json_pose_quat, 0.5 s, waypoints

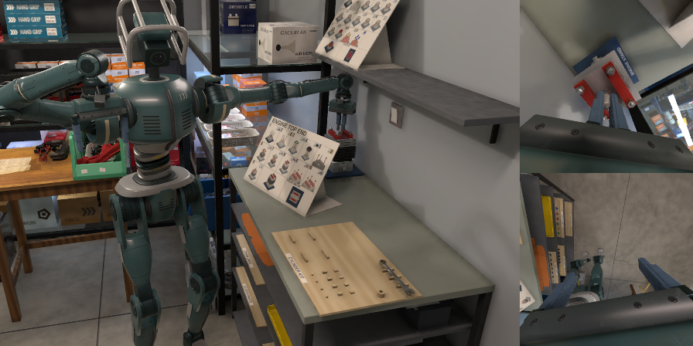R 360 -298 418, 0 0 -100, 0 -100 0, 110. L 148 810 206, 1 -1 -100, -92 -40 -1, 10. Base. Camera 1560 -646 842, -75 54 -40, 58 81 1
{"right": {"position": [0.360, -0.298, 0.418], "rotation": [0.000, -1.000, 0.000, 0.000], "gripper": 0.110}, "left": {"position": [0.148, 0.810, 0.206], "rotation": [0.001, -0.837, 0.547, -0.008], "gripper": 0.010}, "base": [0.000, 0.000, 0.000]}

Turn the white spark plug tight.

{"left": {"position": [0.149, 0.811, 0.206], "rotation": [0.008, -0.710, 0.705, -0.006], "gripper": 0.026}}
